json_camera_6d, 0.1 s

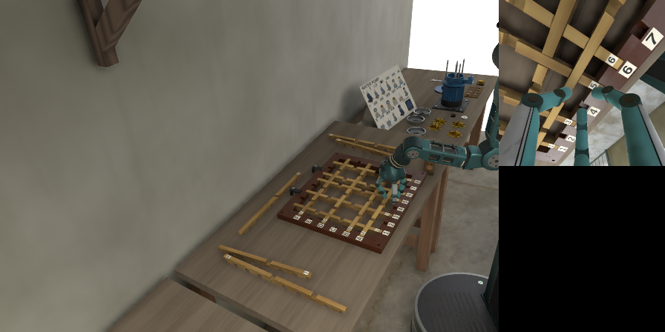R 564 121 1624, 15 86 48, 79 18 -58, 36, tips 0 -28 154, 23 13 153, -22 13 152. Base. Camera 1072, -12 -84 -52
{"arm": {"position": [0.564, 0.121, 1.624], "rotation": [0.588, -0.468, 0.660, 0.795, 0.182, -0.579], "gripper": 0.036, "thumb": [0.000, -0.028, 0.154], "index": [0.023, 0.013, 0.153], "middle": [-0.022, 0.013, 0.152]}, "base": [0.000, 0.000, 0.000]}

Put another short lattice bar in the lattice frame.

{"arm": {"position": [0.564, 0.091, 1.638], "rotation": [0.676, -0.438, 0.592, 0.723, 0.239, -0.648], "gripper": 0.036, "thumb": [0.000, -0.026, 0.153], "index": [0.023, 0.014, 0.152], "middle": [-0.021, 0.013, 0.152]}, "base": [0.000, 0.000, 0.000]}
